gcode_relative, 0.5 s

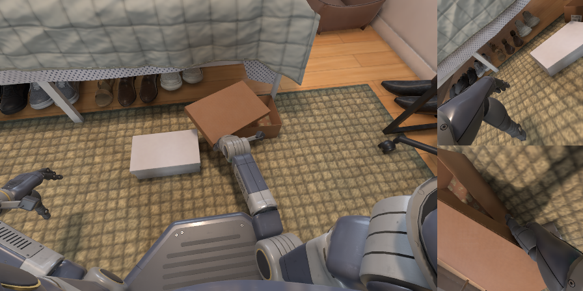R 597 -81 185, 96 24 -13, -12 -7 -99, 0, tips 65 96 79, 23 48 61, 5 46 57, -12 43 52, -29 45 53. L 365 446 262, 0 0 -100, -100 0 0, 96, tips 15 12 123, 21 -106 124, 4 -106 125, -13 -107 122, -28 -104 102. Camera 99 -9 867, 52 -7 -85, -14 -99 0

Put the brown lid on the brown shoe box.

T1 G91 G1 X23.5 Y-54.0 Z-27.7 A-0.5 B-1.6 C-17.7 S0.0
